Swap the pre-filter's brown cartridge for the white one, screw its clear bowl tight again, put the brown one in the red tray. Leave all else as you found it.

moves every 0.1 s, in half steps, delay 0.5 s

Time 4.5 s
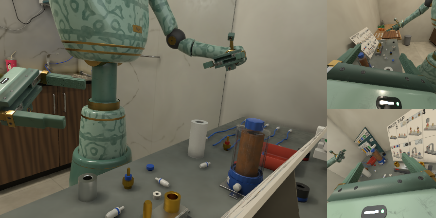C513 R464523351600507506503539408110e382476398 L553502456450511414421535551110e514481531

Re480526504 Le506540511
Re482524504 Le508538510
Re484524503 Le508538510
Re484524501 Le509538508
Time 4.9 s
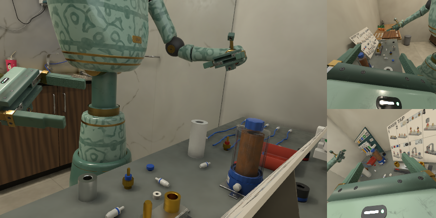C513 R464523351600507506503539408110e375482400 L553502456450511414421535551110e514493534

R500500500e485524501 Le509538508
Re486524502 Le511538507
R500500500e486524502 L502500499e513538506
Re487524500 Le513538506
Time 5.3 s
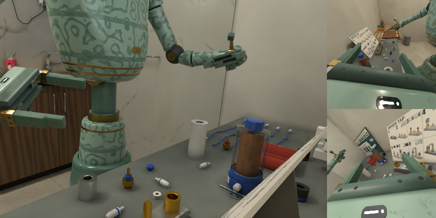C513 R464523351600507506503539408110e372486401 L552502456450512414421535551110e515499536

Re488524502 Le512538504
Re490520501 Le512532504
R500500500e494518500 Le509526503
Re496514499 Le507520502
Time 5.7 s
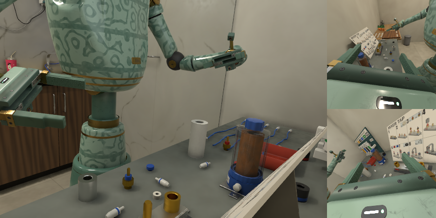C513 R464523351600507506503539408110e369491401 L552502457450511414421535551110e517507538

Re496510501 L500502500e505516503
R500502500 Le505512503
hold
hold
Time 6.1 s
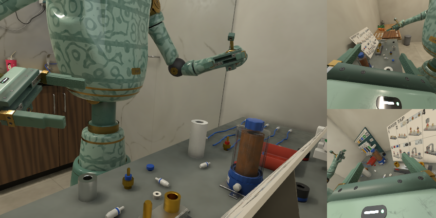C513 R464523351600507506503539408110e366497401 L553502456450511414421535551110e520516539

hold
hold
R518496505529512493500 L500510494493502465485
R537490509558522483500 L500518487483506428500e492516469
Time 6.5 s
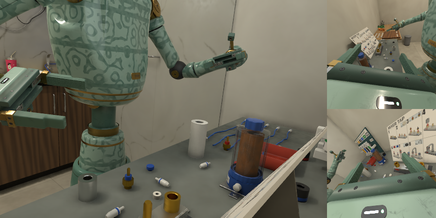C513 R464524351600506506503539408110e365498401 L553502456450511414421535551110e521518540

R549486513573526478500 L499520484478510413500e486518458
R551486513581526478500 L498522482479512410500e484516459
R549486513585522476500 L499520484481516411500e485512461
R547490514585518476500 L499522485482518413500e484512457
R549490513584514474500 L501520485482522413500e482510458
